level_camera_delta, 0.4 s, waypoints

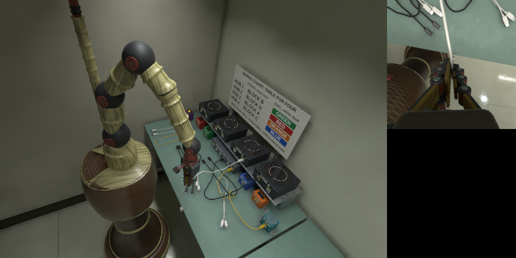R 36 915 624, 1 100 0, 63 -1 -77, 2. Base. Camera 1164, 4 65 76, 100 -7 0

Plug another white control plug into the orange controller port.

R564472465500485500498 B500500500
